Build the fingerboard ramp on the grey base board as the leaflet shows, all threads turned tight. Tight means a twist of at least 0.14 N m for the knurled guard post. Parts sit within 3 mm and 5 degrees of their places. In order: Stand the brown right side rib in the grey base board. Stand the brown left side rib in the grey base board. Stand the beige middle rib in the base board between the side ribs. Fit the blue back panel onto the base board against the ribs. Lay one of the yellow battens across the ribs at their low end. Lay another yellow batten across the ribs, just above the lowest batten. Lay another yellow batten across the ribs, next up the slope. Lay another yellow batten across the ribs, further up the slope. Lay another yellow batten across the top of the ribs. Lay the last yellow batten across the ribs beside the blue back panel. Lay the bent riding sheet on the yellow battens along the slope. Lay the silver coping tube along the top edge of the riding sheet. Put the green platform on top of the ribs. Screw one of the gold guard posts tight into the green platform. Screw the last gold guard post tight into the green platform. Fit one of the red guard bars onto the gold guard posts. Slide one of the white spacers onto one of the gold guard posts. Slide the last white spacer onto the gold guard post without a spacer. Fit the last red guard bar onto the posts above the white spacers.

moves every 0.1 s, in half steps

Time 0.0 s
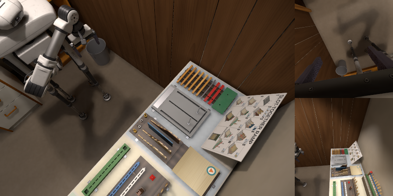C566 R403697408500600499426499433110e352682346

hold
R500496500
R500486500e500486500
R500472500e500470500
R500458500e500458500
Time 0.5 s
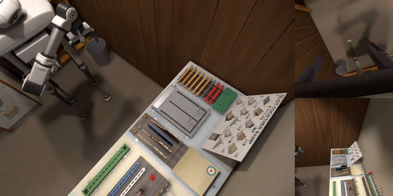C566 R403692408500600499426499433110e352678346

R500448500e501454502
R500448500e501454502
R500452500e500456502
R500460500e500460500
R500462500e500460500
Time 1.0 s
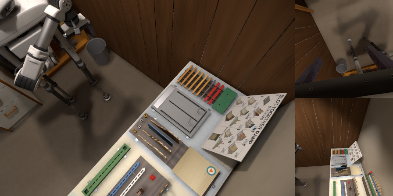C566 R403680408500600499426499433110e353667347

R500462500e500460498
R500460500e500458500
R500460500e500458500
R500460500e500458500
R500460500e500458500
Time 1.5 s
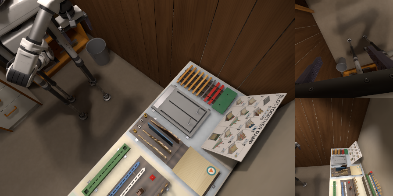C566 R403669408500600499426499433110e353656347

R500464500e499462498
R500476500e499470496
hold
hold
hold
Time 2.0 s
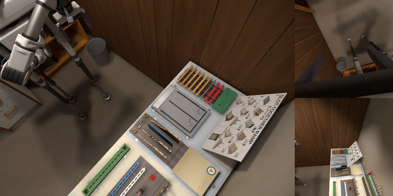C566 R403665408500600499426499433110e352650346

hold
hold
hold
B503503500
B508508500
B513513500
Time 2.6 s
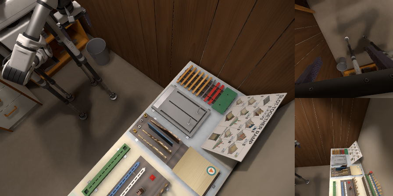C566 R405664408500600499426499433110e354650346

B518518500
B523523500
B527527500
B531530500
B534534500
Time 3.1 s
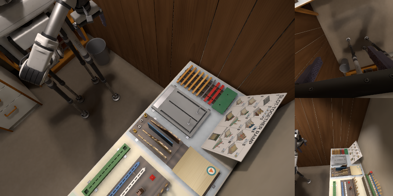C566 R425665407500600499426499433110e372650345

B537537501
B540539501
B542541500
B544543500
B544544500
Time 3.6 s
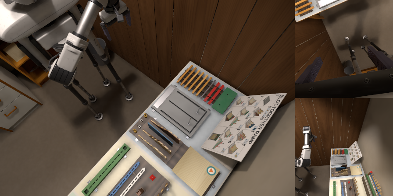C566 R456665405500600499426499433110e402650343

B544545500
B544544500
B544543501
B543542501
B540540500
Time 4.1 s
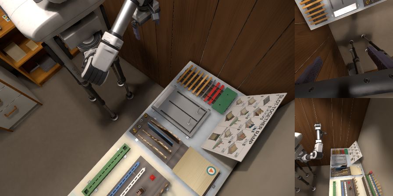C566 R489665403500600499426499433110e435650342

B538537500
B535534500
B532531500
B527528500
B523524500
